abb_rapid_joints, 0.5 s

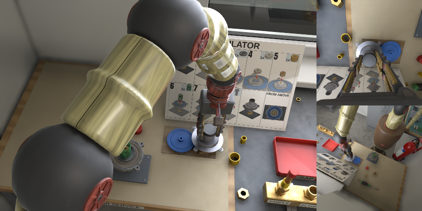R joints 31 29 33 82 1 35 -33, 554 -309 73, 0 0 -100, -4 100 0, 43. Torso joints 253. Camera -37 -179 950, 61 4 -79, 7 -100 1
MoveAbsJ [30.8,29.0,33.5,81.7,0.6,35.5,-33.4], vmax, fine, tool0;
g_MoveTo 43.0;
Set_torso [253.3];

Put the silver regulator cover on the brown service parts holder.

MoveAbsJ [30.7,29.4,33.7,81.5,0.6,34.9,-33.4], vmax, fine, tool0;
g_MoveTo 33.9;
